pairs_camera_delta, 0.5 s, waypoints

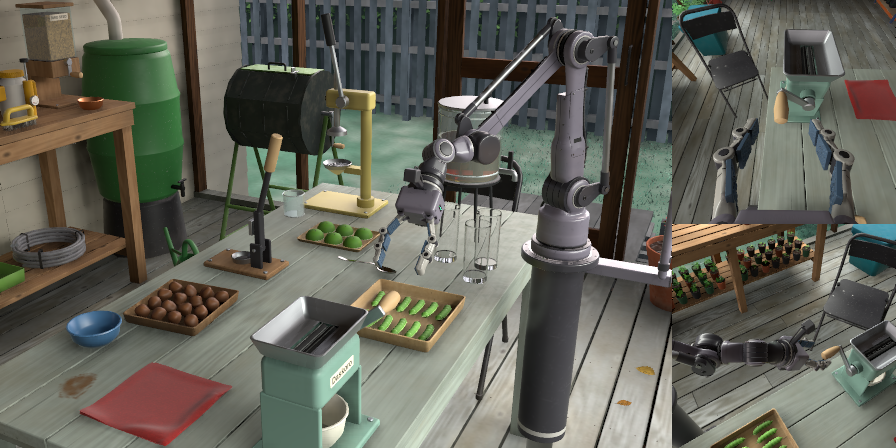R 113 67 1330, -34 85 -41, -89 -15 43, 67. Camera 1559, -1 -94 -35

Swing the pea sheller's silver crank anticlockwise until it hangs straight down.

position x=-19 y=+61 z=-30 rotation rx=-0.1 ry=+0.0 rz=-0.1 grip=-22
